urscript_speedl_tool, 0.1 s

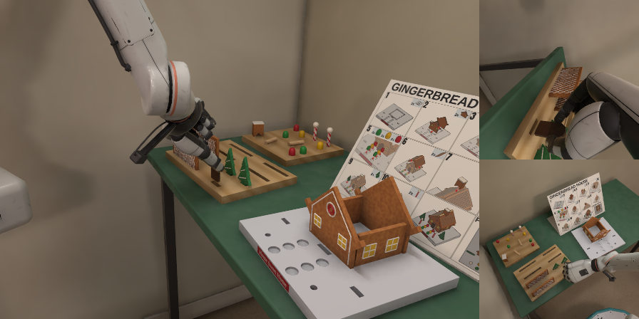R -56 320 784, 57 74 36, -54 0 84, 12, tips 21 43 176, 22 90 178, 10 62 90, -14 59 81, -31 59 73. Base. Camera 1181, 1 37 93, 100 -3 0

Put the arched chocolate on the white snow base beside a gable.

speedl(in_tool([-0.053, -0.173, -0.110, 0.00, 0.00, 0.00]), a=5)
rq_move(255)
set_thumb([0.000, 0.000, 0.000])
set_index([0.000, 0.000, 0.000])
set_middle([0.000, 0.000, 0.000])
set_ring([0.000, 0.000, 0.000])
set_little([0.000, 0.000, 0.000])
set_base([0.000, 0.000, 0.00])
